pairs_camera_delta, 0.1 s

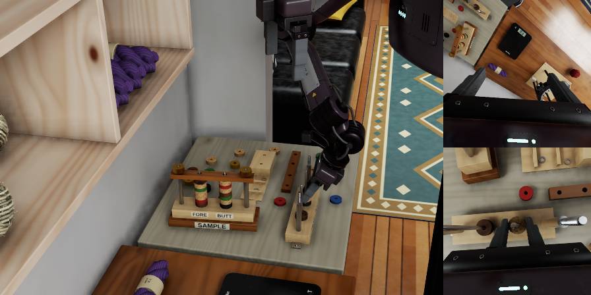R 219 121 1676, -45 70 55, 25 -49 83, 30. L 107 -150 1096, 4 86 50, 30 47 -83, 110. Base. Camera 1014, -4 -86 -50

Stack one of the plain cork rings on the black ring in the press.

R: position x=+0 y=+0 z=+0 rotation rx=-0.1 ry=+0.0 rz=+0.0 grip=+16 | L: position x=+0 y=+0 z=+0 | base forward=+0 left=+0 turn_left=+0.0
